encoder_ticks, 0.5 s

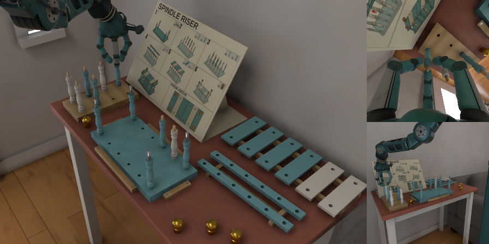R joints -33 32 52 -27 -52 -136, 539 256 120, 0 0 -100, -100 0 0, 24, tips 0 -20 152, 17 10 152, -18 10 152. Torso joints 812. Base. Camera -78 -726 763, 54 57 -62, 74 -68 1
1668,2409,2642,1745,1453,501,24,0,-20,152,17,10,152,-18,10,152,812,0,0,2048

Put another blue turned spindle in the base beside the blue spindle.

1669,2415,2618,1743,1472,503,0,0,-14,152,11,7,152,-12,7,152,812,0,0,2048
